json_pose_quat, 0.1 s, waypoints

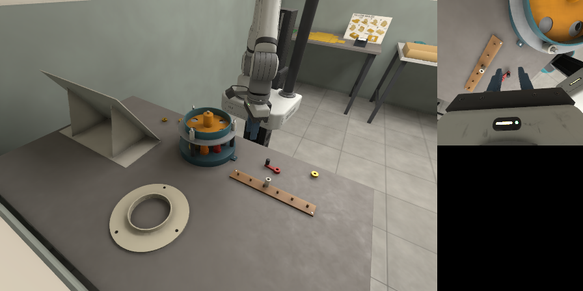R 439 213 160, 0 -1 -100, -70 -72 0, 35. Base. Camera 993 458 578, -64 -44 -63, -59 80 5
{"arm": {"position": [0.439, 0.213, 0.160], "rotation": [0.003, 0.927, -0.375, 0.001], "gripper": 0.035}, "base": [0.000, 0.000, 0.000]}

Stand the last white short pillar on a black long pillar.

{"arm": {"position": [0.461, 0.267, 0.110], "rotation": [-0.001, 0.964, -0.265, -0.002]}}
